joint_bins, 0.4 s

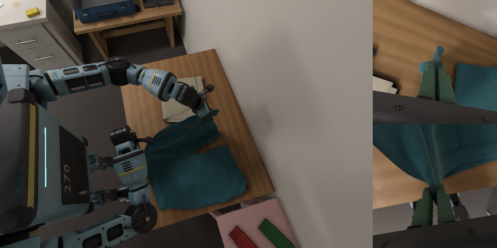R joints 60 3 -80 106 50 -115 88, 289 30 908, 7 -16 -99, 8 -98 16, 8. L joints 79 19 -72 67 48 -62 54, 678 113 989, 58 -13 -80, 3 -98 18, 3. Torso joints 511. Base. Camera 460 -191 1763, 10 33 -94, 96 -28 0

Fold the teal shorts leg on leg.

149 157 121 157 152 146 138 11 140 102 122 115 113 118 140 0 128 128 128 128
